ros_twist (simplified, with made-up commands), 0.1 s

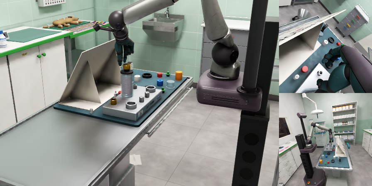R 514 101 203, 0 0 -100, 17 -99 0, 41, tips 15 19 124, 24 75 125, 7 75 126, -10 40 66, -21 39 60. Base. Camera -77 1448 635, 32 -87 -37, -94 -35 0

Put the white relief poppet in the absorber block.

twist: {linear: {x: 0.024, y: -0.014, z: -0.029}, angular: {x: 0.00, y: -0.01, z: 0.70}}
gripper: {position: 0.041}
thumb: {thumb_x: 0.000, thumb_y: 0.000, thumb_z: 0.000}
index: {index_x: 0.000, index_y: 0.000, index_z: 0.000}
middle: {middle_x: 0.000, middle_y: 0.000, middle_z: 0.000}
ring: {ring_x: 0.000, ring_y: 0.000, ring_z: 0.000}
little: {little_x: 0.000, little_y: 0.000, little_z: 0.000}
cmd_vel: {linear: {x: 0.000, y: 0.000}, angular: {z: 0.00}}
